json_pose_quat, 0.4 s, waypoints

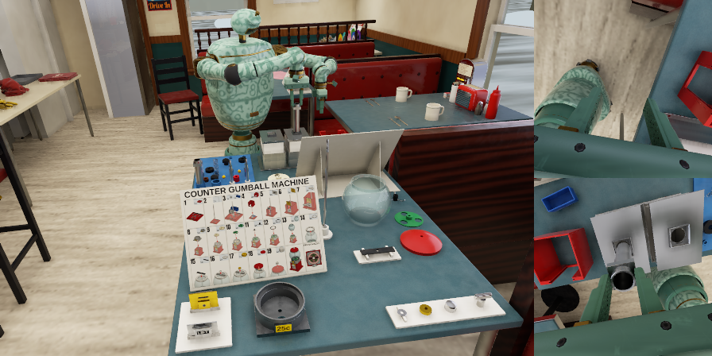R 535 -6 296, 0 0 -100, -49 -87 0, 30. L 414 265 178, 0 0 -100, 87 -49 0, 56. Base. Camera 1827 -1095 778, -73 51 -46, 59 81 -4
{"right": {"position": [0.535, -0.006, 0.296], "rotation": [0.001, -0.967, 0.254, -0.001], "gripper": 0.030}, "left": {"position": [0.414, 0.265, 0.178], "rotation": [0.002, -0.863, -0.506, -0.001], "gripper": 0.056}, "base": [0.000, 0.000, 0.000]}

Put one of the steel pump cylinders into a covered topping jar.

{"right": {"position": [0.535, -0.006, 0.287], "gripper": 0.001}, "left": {"position": [0.413, 0.265, 0.179]}}
